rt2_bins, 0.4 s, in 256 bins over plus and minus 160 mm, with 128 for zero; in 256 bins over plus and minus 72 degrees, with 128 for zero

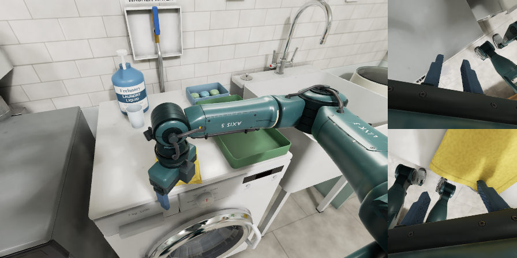R 370 -80 873, 1 -1 -100, 60 -80 2, 84. L 395 324 994, 11 -13 -99, -75 -66 0, 32. Base. Head -20 39. Camera 109 -29 1280, 73 -27 -63, -34 -94 0

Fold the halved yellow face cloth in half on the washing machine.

0 128 128 138 128 128 128 60 128 128 128 128 128 128 180 128 128 128 128 128
